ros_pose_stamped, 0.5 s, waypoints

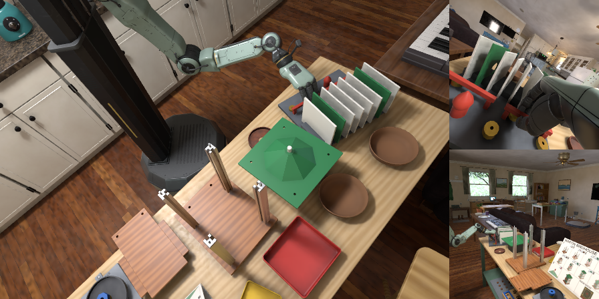R 736 -182 50, 27 -26 -93, 43 -83 35, 9, tips 19 42 149, 28 69 150, 5 70 150, -16 71 146. Base. Camera 550 -904 915, -15 51 -85, 98 0 -18
pose: {position: {x: 0.7357, y: -0.1818, z: 0.0505}, orientation: {x: 0.951, y: 0.245, z: 0.098, w: 0.161}}
gripper: {position: 0.0089}
thumb: {thumb_x: 0.0195, thumb_y: 0.0415, thumb_z: 0.1489}
index: {index_x: 0.0275, index_y: 0.0693, index_z: 0.1501}
middle: {middle_x: 0.0050, middle_y: 0.0696, middle_z: 0.1499}
ring: {ring_x: -0.0159, ring_y: 0.0705, ring_z: 0.1458}
base: {forward: 0.0000, left: 0.0000, turn_left: 0.000}

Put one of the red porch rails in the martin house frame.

pose: {position: {x: 0.7298, y: -0.1807, z: 0.0820}, orientation: {x: 0.949, y: 0.251, z: 0.098, w: 0.165}}
gripper: {position: 0.0000}
thumb: {thumb_x: 0.0204, thumb_y: 0.0540, thumb_z: 0.1452}
index: {index_x: 0.0266, index_y: 0.0623, index_z: 0.1481}
middle: {middle_x: 0.0050, middle_y: 0.0653, middle_z: 0.1488}
ring: {ring_x: -0.0163, ring_y: 0.0683, ring_z: 0.1451}
